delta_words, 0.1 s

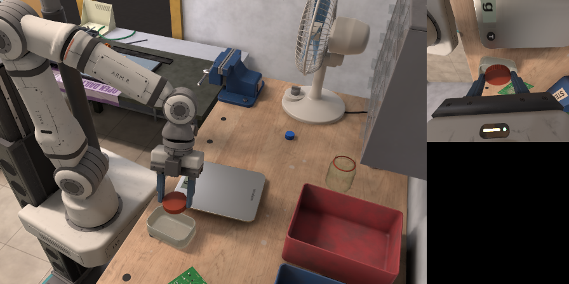R -87 686 573, -9 93 -37, 98 0 -22, 57. Camera 769, 0 66 75, 100 0 0

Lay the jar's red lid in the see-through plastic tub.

R left 8 down 6 near 26 tipnear 1 cw 6 tipleft 1 close 4
